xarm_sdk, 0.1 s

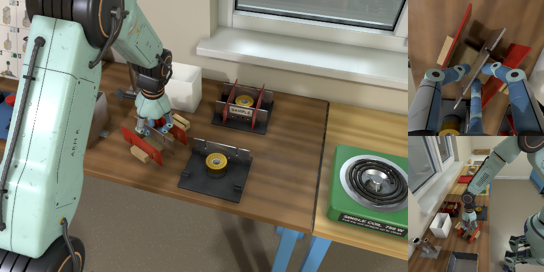R 420 265 887, -1 15 -99, 100 2 0, 22, tips 0 -19 147, 16 9 146, -16 9 146. Base. Camera -11 -336 1624, 50 47 -73, 67 -74 -2
arm.set_servo_cartesian([419.6, 265.0, 886.8, -179.7, -8.7, 91.3])
arm.set_gripper_position(130)
arm.move_thumb(0.0, -18.9, 146.7)
arm.move_index(16.4, 9.4, 146.3)
arm.move_middle(-16.3, 9.4, 146.4)
base.move(0.0, 0.0, 0.0)

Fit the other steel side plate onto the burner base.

arm.set_servo_cartesian([419.6, 265.0, 886.8, -179.8, -8.7, 91.3])
arm.set_gripper_position(80)
arm.move_thumb(0.0, -13.9, 146.7)
arm.move_index(12.4, 7.4, 146.3)
arm.move_middle(-12.3, 7.4, 146.4)
base.move(-0.2, 0.1, 0.0)
